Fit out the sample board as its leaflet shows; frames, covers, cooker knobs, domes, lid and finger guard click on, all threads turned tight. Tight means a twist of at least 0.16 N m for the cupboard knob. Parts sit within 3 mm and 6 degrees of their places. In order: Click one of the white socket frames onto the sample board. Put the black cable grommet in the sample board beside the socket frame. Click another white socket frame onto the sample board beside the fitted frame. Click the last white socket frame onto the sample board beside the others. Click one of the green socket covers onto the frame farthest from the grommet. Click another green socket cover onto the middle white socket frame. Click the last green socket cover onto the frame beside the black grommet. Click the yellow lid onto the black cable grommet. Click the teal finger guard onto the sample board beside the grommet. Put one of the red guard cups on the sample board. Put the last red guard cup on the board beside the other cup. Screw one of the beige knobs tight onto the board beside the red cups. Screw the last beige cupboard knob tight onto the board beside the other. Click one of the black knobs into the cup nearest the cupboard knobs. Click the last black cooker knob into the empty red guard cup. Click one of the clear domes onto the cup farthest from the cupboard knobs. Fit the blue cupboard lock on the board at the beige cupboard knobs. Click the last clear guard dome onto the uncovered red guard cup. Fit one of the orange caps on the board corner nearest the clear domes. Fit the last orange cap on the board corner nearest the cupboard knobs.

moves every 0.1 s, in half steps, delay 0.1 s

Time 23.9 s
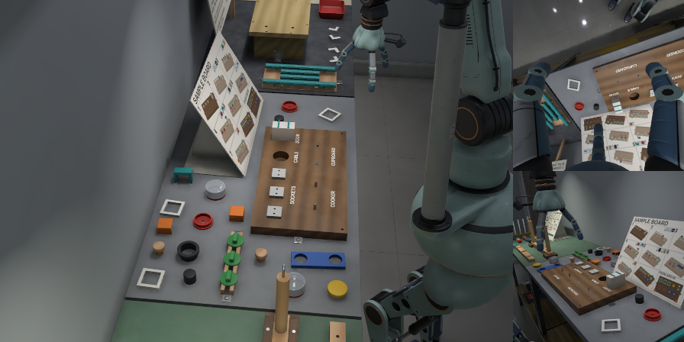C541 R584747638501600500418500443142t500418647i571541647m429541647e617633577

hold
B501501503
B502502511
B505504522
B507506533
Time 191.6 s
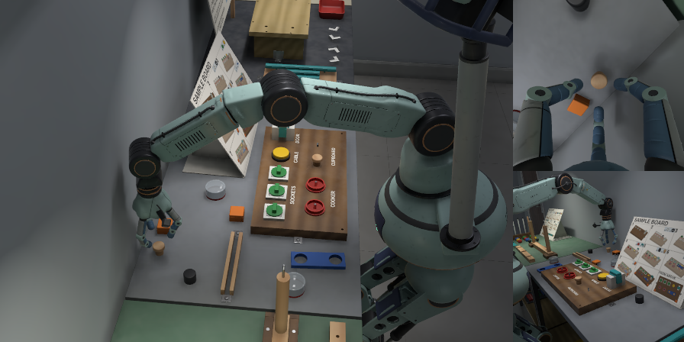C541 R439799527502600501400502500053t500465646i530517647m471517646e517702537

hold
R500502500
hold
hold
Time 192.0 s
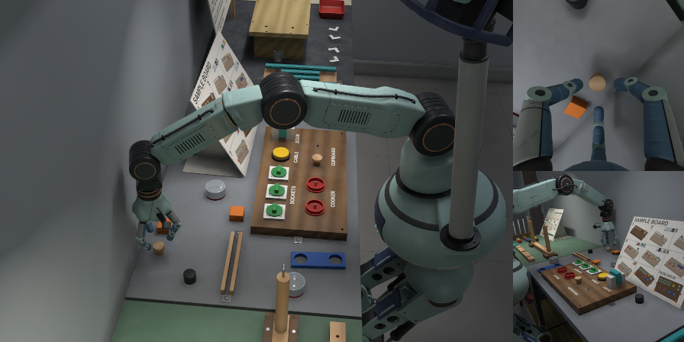C541 R438801527501600501400501499053t500465646i530517647m471517646e516703537

R504518498t500504500i495498500m504497500
R508536493
R506538495t500504500i495498500
R501526498t500504500i495497500m504498500
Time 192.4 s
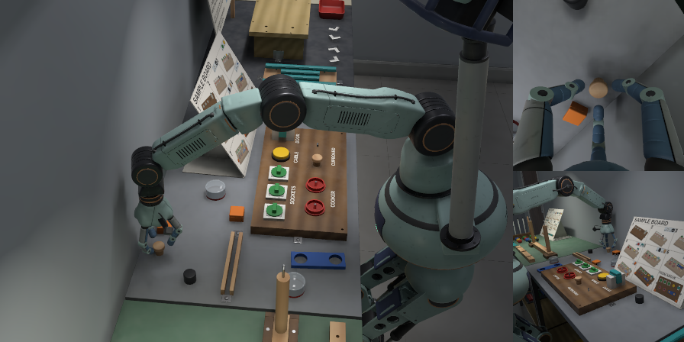C541 R439805526501600500400501499047t500468646i527516647m473516646e516705537

R500514500500500503500t500504500i495497500m504498500
Rt500504500i495497499m504498500
R500498500500500500500t500504500i495497499m504498500
Rt500504500i495497500m504498500
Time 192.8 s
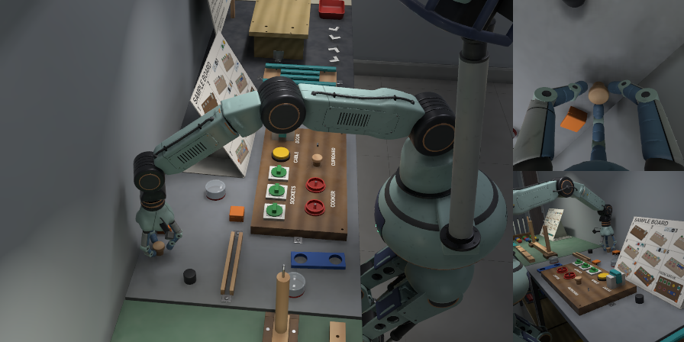C541 R439808526500600501400500499036t500473646i522513647m477513646e516706537

Rt500504500m504498500
Rt500504500i496498500m504497500
Rt500499500i499500500m500499500
Rt500503499i494497498m505497498
Rt500507497i490494495m510495495
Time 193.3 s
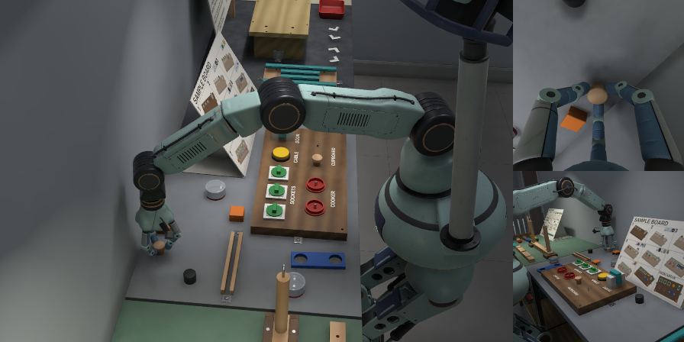C541 R439808526500600501400500499028t500477647i518510647m481511647e516706537

Rt500510496i487493493m513493494
R502496501
R503478502500498500500
R510458510500494500500i489494494
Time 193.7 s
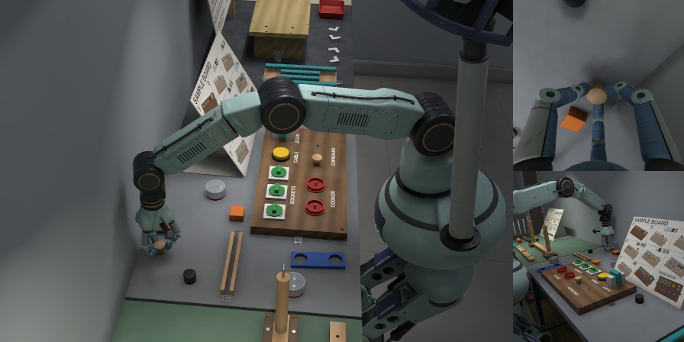C541 R439808526500600501400500499026t500478646i516509646m481510646e516706537

R541452536500486500500
R572456564500478500500
R589468582500470500500
R593482585501466498500
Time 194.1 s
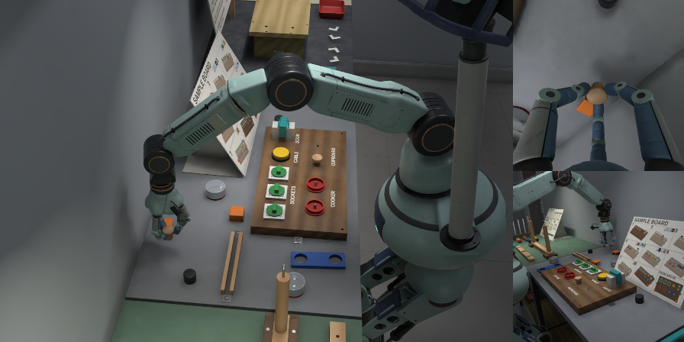C541 R445800531500600501400500491025t500478646i516509646m481510646e521689541

R597488588500464497500
R598490589500460497500
R597490588501458498500
R597490588501458498500
